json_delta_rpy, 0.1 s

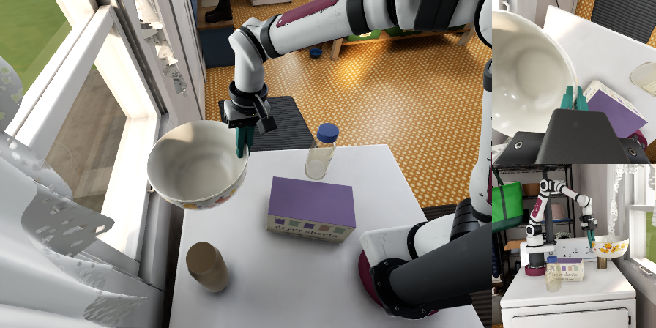R 270 325 1123, -2 12 -99, 18 -98 -12, 5. Camera -75 341 1539, 60 -3 -80, -12 -99 -5

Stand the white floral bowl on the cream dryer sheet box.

{"arm": {"position": {"x": -1.4, "y": -13.5, "z": 0.1}, "rotation": {"roll": -0.1, "pitch": 0.1, "yaw": 1.6}, "grip": 0.00}}
